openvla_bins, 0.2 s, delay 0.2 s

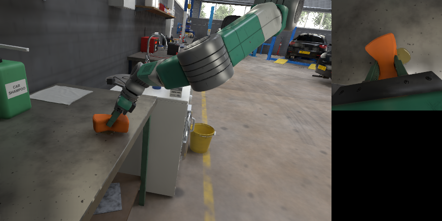R -217 41 808, -60 76 25, -11 -39 92, 38. Base. Camera 1298, 9 -92 -38

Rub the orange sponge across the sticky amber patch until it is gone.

128 133 129 130 130 128 84 128 128 128
